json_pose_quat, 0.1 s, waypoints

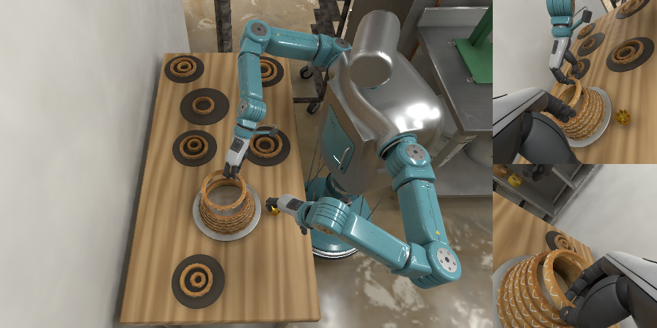R 540 46 1009, 10 9 -99, 73 67 13, 7, tips 15 37 123, 21 58 125, 4 59 125. L 448 277 1084, 0 0 -100, -51 86 0, 96, tips 15 10 124, 21 -102 126, 4 -104 126. Base. Camera 679 612 1976, -16 -51 -84, -96 29 1
{"right": {"position": [0.540, 0.046, 1.009], "rotation": [0.028, 0.401, 0.914, 0.059], "gripper": 0.007, "thumb": [0.015, 0.037, 0.123], "index": [0.021, 0.058, 0.125], "middle": [0.004, 0.059, 0.125]}, "left": {"position": [0.448, 0.277, 1.084], "rotation": [0.002, -0.264, 0.965, 0.002], "gripper": 0.096, "thumb": [0.015, 0.010, 0.124], "index": [0.021, -0.102, 0.126], "middle": [0.004, -0.104, 0.126]}, "base": [0.000, 0.000, 0.000]}

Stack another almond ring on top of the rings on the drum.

{"right": {"position": [0.543, 0.059, 0.999], "rotation": [0.027, 0.385, 0.920, 0.064], "gripper": 0.000, "thumb": [0.016, 0.049, 0.119], "index": [0.021, 0.049, 0.122], "middle": [0.004, 0.053, 0.123]}, "left": {"index": [0.021, -0.104, 0.125]}}
